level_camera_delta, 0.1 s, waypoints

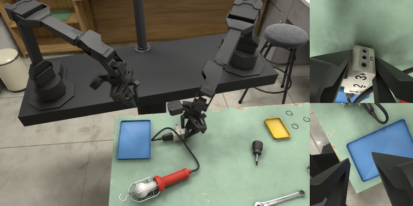R -99 608 587, 32 94 -10, -16 -5 -99, 30. L 84 742 539, -34 92 -19, 24 -11 -96, 24. Camera 760, -3 72 69, 100 4 0

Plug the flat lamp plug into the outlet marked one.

R500499500500499500500 L500502501500502500507
